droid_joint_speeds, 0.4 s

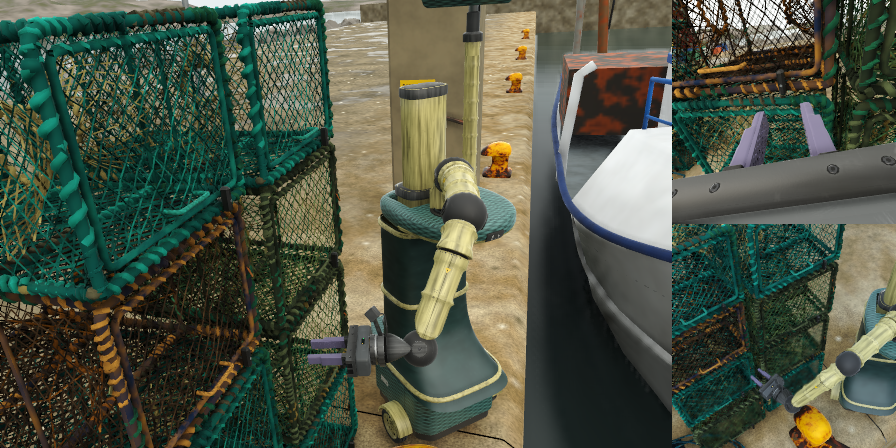R joints 32 79 -23 69 -79 66 140, 371 -601 786, -53 -85 -5, -85 52 9, 36. Torso joints 567. Camera 1242 -910 1478, -84 37 -40, 43 90 -8

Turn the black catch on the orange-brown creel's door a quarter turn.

[0.17, 0.22, -0.04, -0.44, 0.14, 0.15, -0.04, 0.67, 0.000]
